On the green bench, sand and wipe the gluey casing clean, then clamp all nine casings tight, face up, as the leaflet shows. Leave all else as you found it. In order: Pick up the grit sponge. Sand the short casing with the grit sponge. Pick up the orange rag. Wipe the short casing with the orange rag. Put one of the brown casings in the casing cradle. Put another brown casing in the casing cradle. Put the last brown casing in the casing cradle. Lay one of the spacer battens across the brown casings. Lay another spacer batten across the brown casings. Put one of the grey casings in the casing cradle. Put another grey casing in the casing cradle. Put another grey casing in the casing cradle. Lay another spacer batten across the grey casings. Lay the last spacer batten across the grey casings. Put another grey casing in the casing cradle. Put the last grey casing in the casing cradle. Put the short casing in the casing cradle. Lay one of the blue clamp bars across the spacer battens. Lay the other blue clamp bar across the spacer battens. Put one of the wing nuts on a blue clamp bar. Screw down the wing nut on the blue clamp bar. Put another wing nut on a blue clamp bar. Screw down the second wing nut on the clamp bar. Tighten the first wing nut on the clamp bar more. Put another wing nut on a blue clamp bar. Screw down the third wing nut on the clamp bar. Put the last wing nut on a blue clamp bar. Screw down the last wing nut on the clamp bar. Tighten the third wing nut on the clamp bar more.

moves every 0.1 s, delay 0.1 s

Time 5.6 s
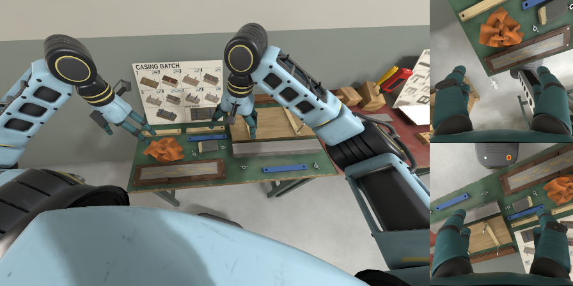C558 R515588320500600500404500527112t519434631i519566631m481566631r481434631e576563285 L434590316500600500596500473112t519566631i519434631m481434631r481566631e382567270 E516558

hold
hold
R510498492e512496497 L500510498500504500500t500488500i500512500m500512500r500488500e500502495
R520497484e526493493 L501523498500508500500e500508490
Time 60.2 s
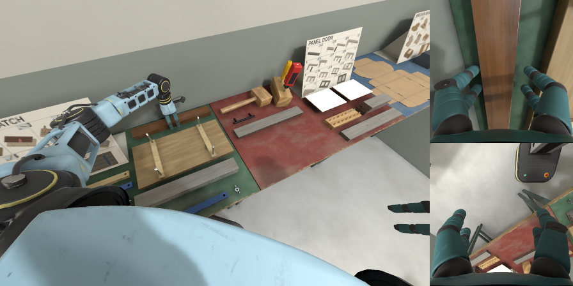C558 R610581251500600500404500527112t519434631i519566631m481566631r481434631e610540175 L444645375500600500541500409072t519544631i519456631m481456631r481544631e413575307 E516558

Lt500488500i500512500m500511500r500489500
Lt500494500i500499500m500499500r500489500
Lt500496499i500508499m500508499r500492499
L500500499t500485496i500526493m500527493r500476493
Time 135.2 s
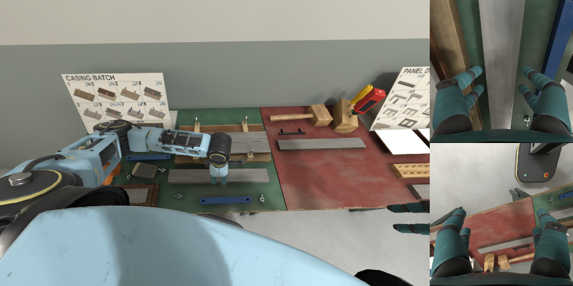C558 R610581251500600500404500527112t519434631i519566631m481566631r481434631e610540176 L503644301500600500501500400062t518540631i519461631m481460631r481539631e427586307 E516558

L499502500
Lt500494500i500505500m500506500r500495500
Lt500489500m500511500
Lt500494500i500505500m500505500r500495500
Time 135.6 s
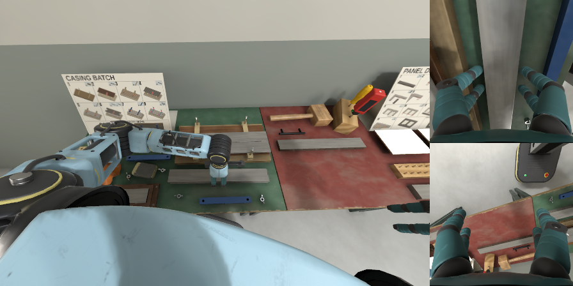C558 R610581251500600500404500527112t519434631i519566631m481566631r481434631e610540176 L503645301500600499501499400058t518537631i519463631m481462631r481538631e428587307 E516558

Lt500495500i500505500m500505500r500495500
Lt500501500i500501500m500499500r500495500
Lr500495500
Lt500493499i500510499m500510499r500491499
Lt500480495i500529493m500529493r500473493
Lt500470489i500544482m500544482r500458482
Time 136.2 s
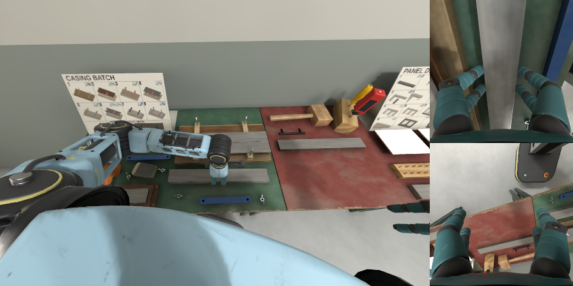C558 R610581251500600500404500527112t519434631i519566631m481566631r481434631e610540176 L504645301500600499501499400051t518533631i519466631m481466631r481533631e427587307 E516558

Lt500468488i500547479m500547479r500454479
hold
Lt500470489r500456479
Lt500471490i500545480m500545480r500457480
Lr500458481
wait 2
L499489499
L499477500501500499500t501472490
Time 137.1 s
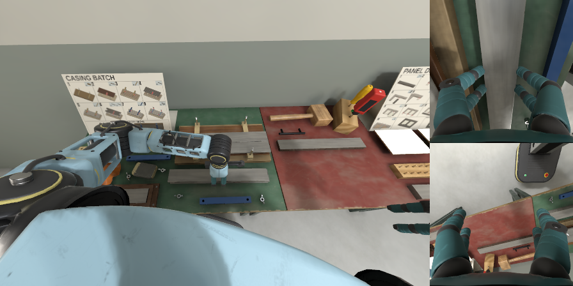C558 R610581251500600500404500527112t519434631i519566631m481566631r481434631e610540176 L503645301499600499501499400048t518531630i519466631m481466631r481531631e428587307 E516558

L499461505
L499450510
L501444519
L502446528
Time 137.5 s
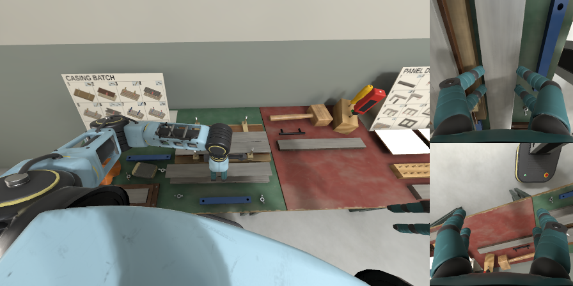C558 R610581251500600500404500527112t519434631i519566631m481566631r481434631e610540176 L504632303501600500501500400048t519531630i519466631m481467631r481531631e427584309 E516558

L503457541e507476514
L504471552500499501500
L505484560
L505493563
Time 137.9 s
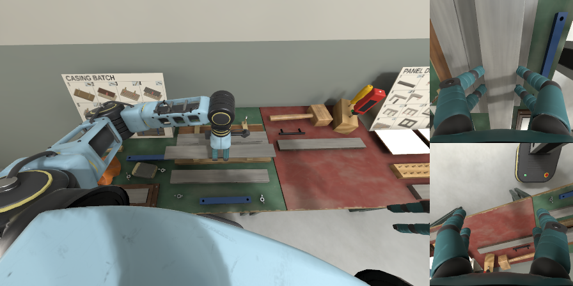C558 R610581251500600500404500527112t519434631i519566631m481566631r481434631e610540176 L505618318500600500502500400048t519530630i519466631m481467631r481531631e429576313 E516558

L505497564
L504499564501499499500
L504500561i500544481m500544481
L504504556
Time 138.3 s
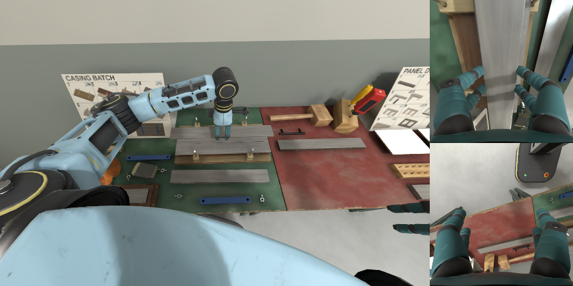C558 R610581251500600500404500527112t519434631i519566631m481566631r481434631e610540175 L507617340500600499503499400048t519530630i519466631m481467631r481531631e434572316 E516558

L503515543
L501526528
L499531515
L499528508e504506498
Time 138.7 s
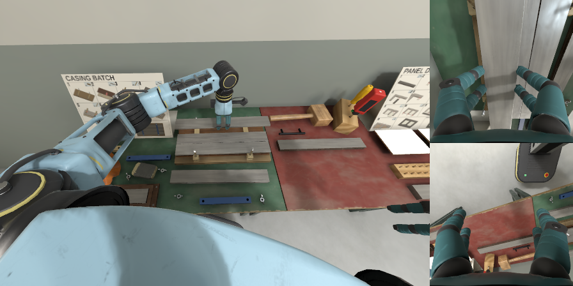C558 R610581251500600500404500527112t519434631i519566631m481566631r481434631e610540175 L508623354500600499503499400048t519530630i519466631m481467631r481531631e441571317 E516558

L498519503
hold
hold
hold
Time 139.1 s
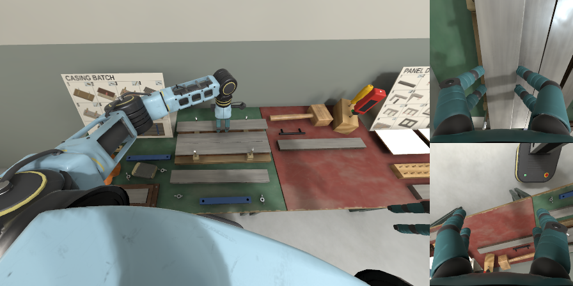C558 R610581251500600500404500527112t519434631i519566631m481566631r481434631e610540175 L508629355500600500503500400048t519530630i519466631m481467631r481531631e442573316 E516558

hold
Lt499473491i501544480r501459481
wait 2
L499501501497500500500
L499503502494500500500
L499505503491500500500i501545480m501545480r501458481
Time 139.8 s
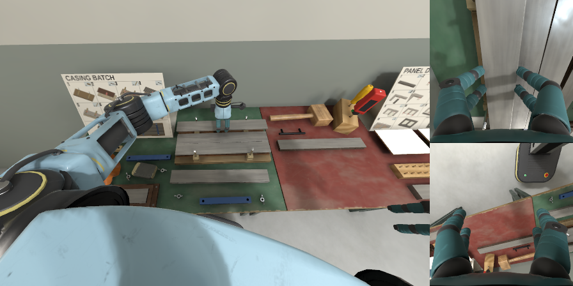C558 R610581251500600500404500527112t519434631i519566631m481566631r481434631e610540175 L508630355500600499503499400048t518531630i519467631m481466631r481531631e442573316 E516558

L499506503490500500500
L499506503490500500500
L499506502491500499500
L499508502493500499500
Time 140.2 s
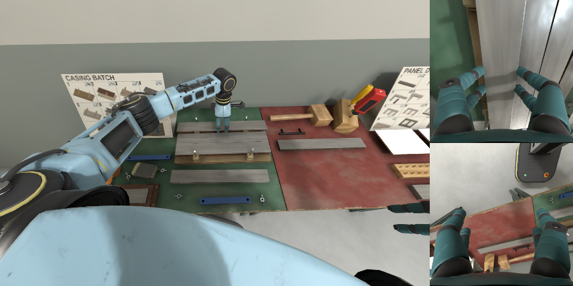C558 R610581251500600500404500527112t519434631i519566631m481566631r481434631e610540175 L508632356500599488503488401048t518531630i519467631m481467631r481531631e447573316 E516558

L499510502495500500500t500479494i500536487m500536487r500467488
L499508501t500493499i500513498m500513498r500488498
L499504500499500500500t500501500i500499500m500499500r500501500
Lt500503500i500497500m500497500r500503500
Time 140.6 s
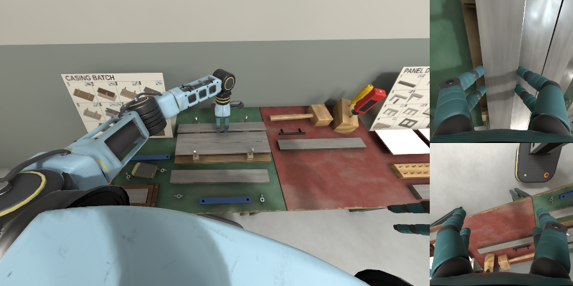C558 R610581251500600500404500527112t519434631i519566631m481566631r481434631e610540175 L508635357500598480503480402049t518531630i519466631m481466631r481531631e452573316 E516558

Lt500504500i500495500m500495500r500504500
Lt500507500i500494500m500494500r500507500
hold
Li500498500m500498500r500504500
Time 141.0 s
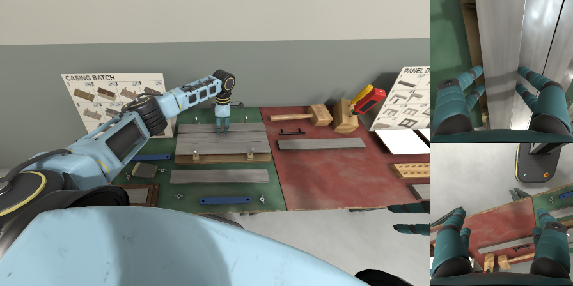C558 R610581251500600500404500527112t519434631i519566631m481566631r481434631e610540175 L508635357501598480503480402058t518536631i519462631m481462631r481536631e452573316 E516558

Lt501501500
Li500501500m500501500
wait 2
L498489499
L495480498501500500500t500494501i500506500m500506500r500494500
L486476492504500500500t500487501i500512500m500512500r500488500
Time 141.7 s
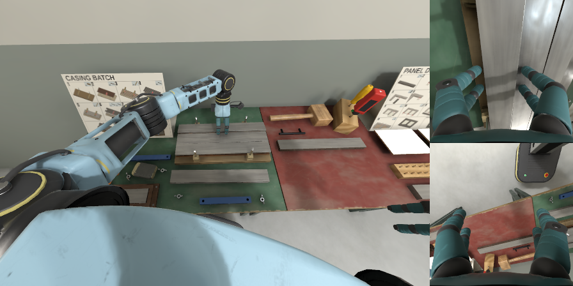C558 R610581251500600500404500527112t519434631i519566631m481566631r481434631e610540175 L508635357501598480503480402064t519540631i519460631m481460631r481539631e452573316 E516558

L474481483507500500500i500512500m500512500r500488500
L459489474510500500500t500496500i500504500m500504500r500497500
L449495469511500500500t500491497i500514497m500514497r500486497
L441499469510500500500t500497500i500505500m500505500r500496500e427499481
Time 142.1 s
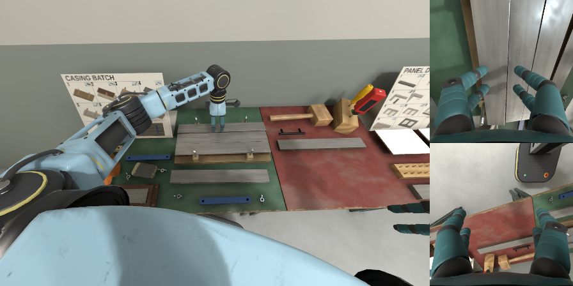C558 R610581251499600500404499527112t519434631i519566631m481566631r481434631e610540175 L501628353500599488503488401042t519528632i519470631m481470631r481529631e437573316 E516558

L438501473508500501500t500489497i500516496m500516496r500484496
L435501480505500501500t500501501i500500501m500500501r500501501
L434501487i500497501m500497501r500503501
L433501492
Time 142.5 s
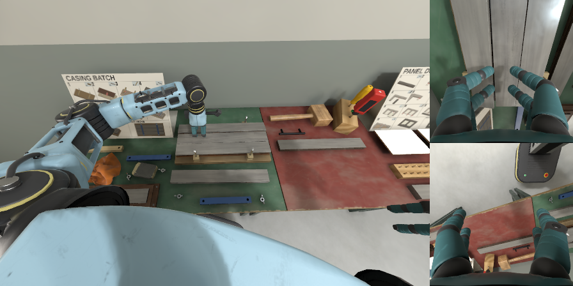C558 R610581251500600500404500527112t519434631i519566631m481566631r481434631e610540176 L481628344500600500503500400023t519521630i519481629m481481629r481519629e413573308 E516558

L433502494
L432502494
L433502494
L433501494
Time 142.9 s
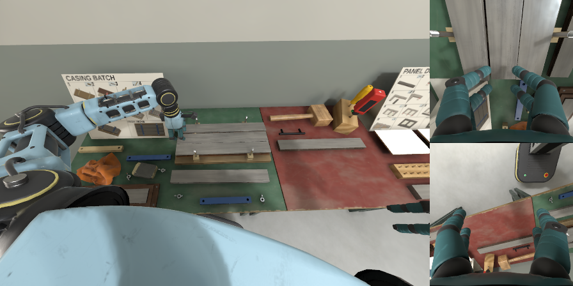C558 R610581251500600500404500527112t519434631i519566631m481566631r481434631e610540176 L458629342500600500503500400033t519525631i519475631m481475631r481525631e396567297 E516558

L433501494
L433501495
L433501495
L434501495
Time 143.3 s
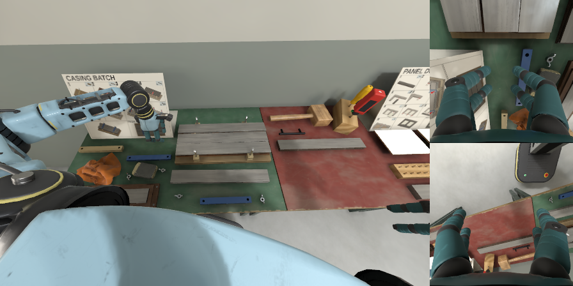C558 R610581251500600500404500527112t519434631i519566631m481566631r481434631e610540176 L435629340500600500503500400033t519525631i519475631m481475631r481525631e385557285 E516558

L434501494
L434501494
L433501494
L433501494e494484479
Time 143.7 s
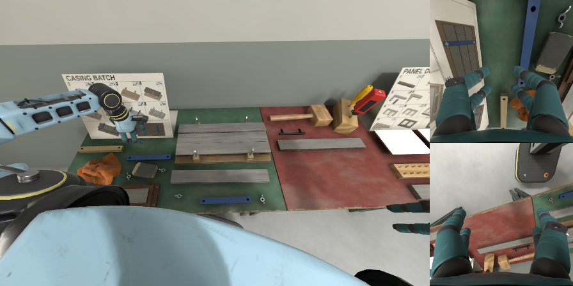C558 R610581251500600500404500527112t519434631i519566631m481566631r481434631e610540176 L412630339500600500503500400033t519525631i519475631m481475631r481525631e380548275 E516558

L434501494
L434501494
L434501494
L435500495
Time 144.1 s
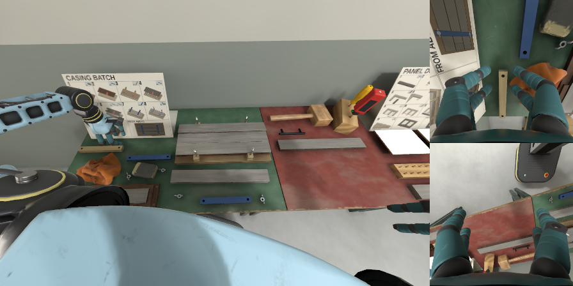C558 R610581251500600500404500527112t519434631i519566631m481566631r481434631e611540176 L389630337501600500503500400033t519525631i519475631m481475631r481525631e379543269 E516558

L439500495
L449500496
L462501496
L478500497
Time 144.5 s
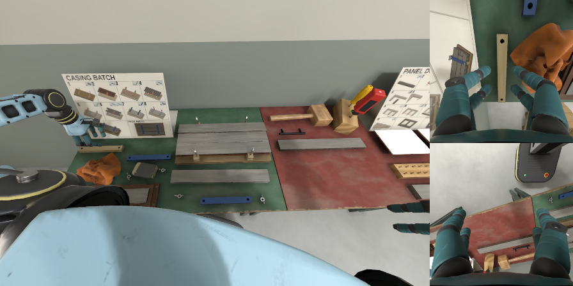C558 R610581251500600500404500527112t519434631i519566631m481566631r481434631e611540176 L368631335501600500503500400033t519525631i519475631m481475631r481525631e378542268 E516558

hold
hold
hold
hold
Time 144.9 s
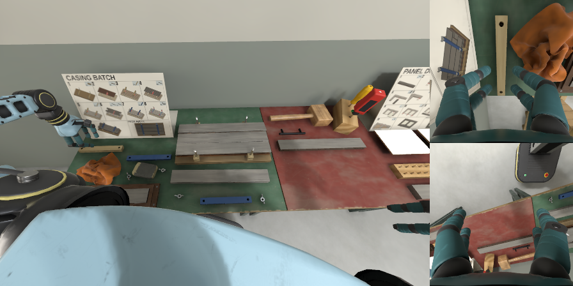C558 R610581251500600500404500527112t519434631i519566631m481566631r481434631e611540176 L362631335500600500503500400033t519525631i519475631m481475631r481525631e379542268 E516558

hold
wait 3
L502500499
hold
hold
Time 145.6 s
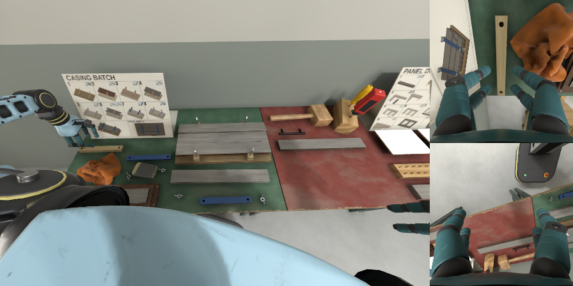C558 R610581251500600500404500527112t519434631i519566631m481566631r481434631e611540176 L362631335500600500503500400033t519525631i519475631m481475631r481525631e379542268 E516558

hold
L501510499500499500500
L502521499
L502532499
